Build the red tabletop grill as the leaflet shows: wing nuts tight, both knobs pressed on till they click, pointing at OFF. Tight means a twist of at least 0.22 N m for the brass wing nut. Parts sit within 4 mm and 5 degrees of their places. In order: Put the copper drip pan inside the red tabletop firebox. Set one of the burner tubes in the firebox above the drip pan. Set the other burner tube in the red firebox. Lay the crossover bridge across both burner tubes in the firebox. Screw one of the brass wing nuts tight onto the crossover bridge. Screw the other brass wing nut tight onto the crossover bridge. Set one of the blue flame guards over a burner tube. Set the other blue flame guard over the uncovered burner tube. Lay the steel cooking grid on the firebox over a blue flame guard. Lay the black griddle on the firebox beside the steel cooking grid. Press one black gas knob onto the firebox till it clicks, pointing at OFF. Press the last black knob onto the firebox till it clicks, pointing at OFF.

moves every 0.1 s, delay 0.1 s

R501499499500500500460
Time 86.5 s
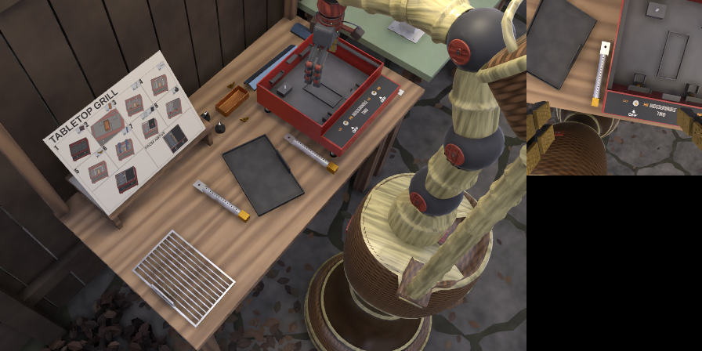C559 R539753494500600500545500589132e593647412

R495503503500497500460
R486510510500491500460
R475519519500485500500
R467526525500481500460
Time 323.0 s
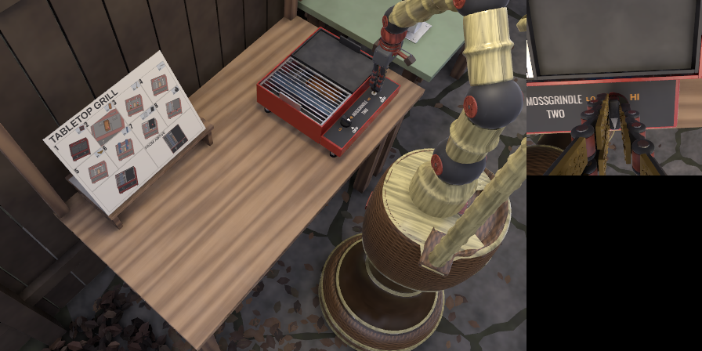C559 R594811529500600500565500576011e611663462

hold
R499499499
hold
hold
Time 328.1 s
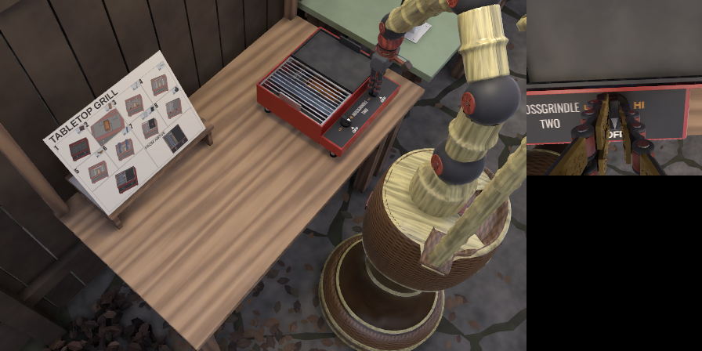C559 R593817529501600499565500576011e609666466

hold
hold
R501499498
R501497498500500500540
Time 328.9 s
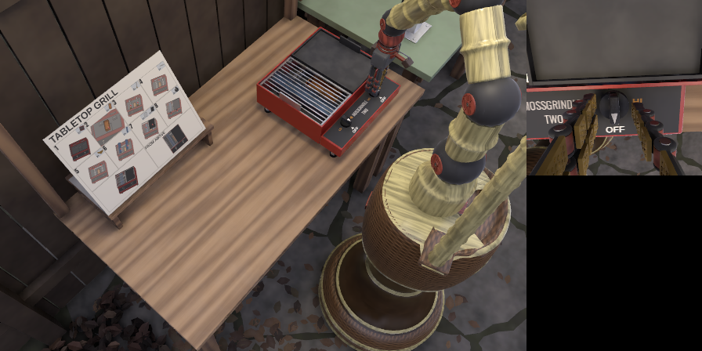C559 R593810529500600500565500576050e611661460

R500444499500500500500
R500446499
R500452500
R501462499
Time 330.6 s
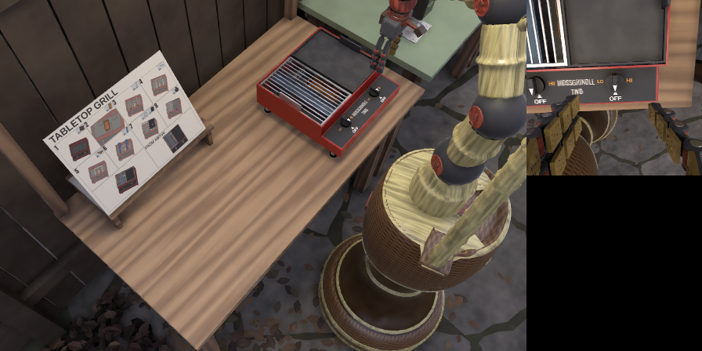C559 R594781528500600500565500576080e614653445

hold
hold
hold
hold
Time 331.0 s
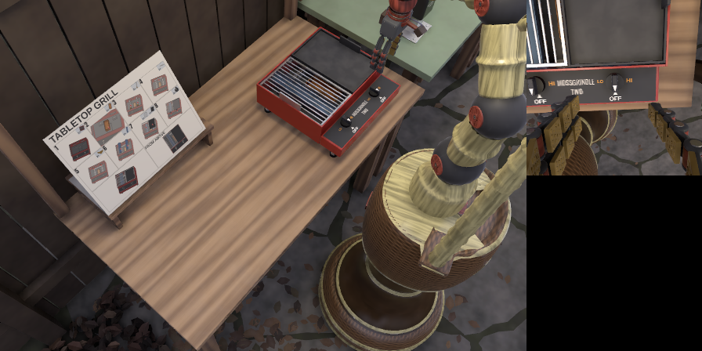C559 R594781528500600500565500576080e614653445

done
